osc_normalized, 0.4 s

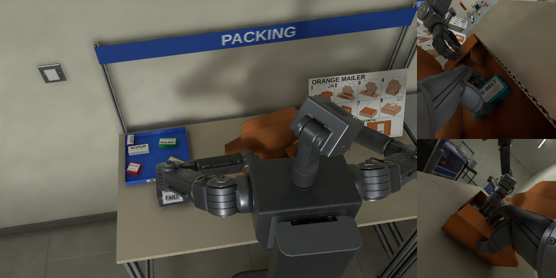R 406 -159 67, -8 35 -93, -24 90 36, 51, tips 13 15 104, 18 78 104, 3 79 103, -11 74 102, -23 68 92. L 353 -4 17, 1 0 -100, -28 96 -1, 39, tips 12 -16 104, 17 -67 105, 3 -67 105, -10 -67 102, -23 -63 92. Base. Camera -503 255 1327, 65 -2 -76, -9 -99 -5

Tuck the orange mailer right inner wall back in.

[0.017, -0.002, 0.058, 0.048, 0.001, 0.001, 0.16, 0.000, -0.008, 0.004, 0.000, 0.000, 0.000, 0.000, 0.000, 0.000, 0.000, 0.000, 0.000, 0.000, 0.000, 0.000, 0.013, 0.001, 0.010, -0.003, -0.008, 0.001, 0.41, -0.001, 0.008, 0.007, 0.000, 0.000, 0.000, 0.000, 0.000, 0.000, 0.000, 0.000, 0.000, 0.000, 0.000, 0.000, 0.000, 0.000, 0.000]
